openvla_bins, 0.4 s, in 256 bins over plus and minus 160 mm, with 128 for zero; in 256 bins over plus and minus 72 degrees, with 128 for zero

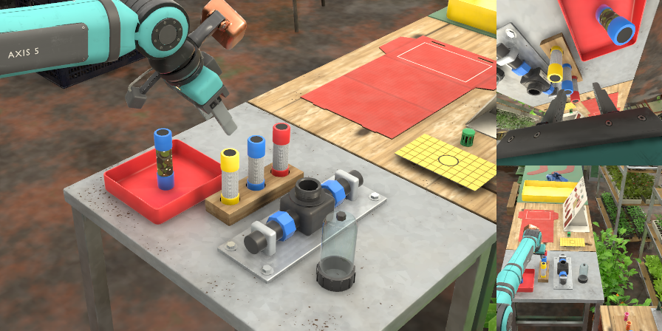R -49 -76 1203, 38 55 74, -61 -45 65, 50. Camera 762, 1 -83 -55

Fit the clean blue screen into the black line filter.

145 136 126 128 133 131 116
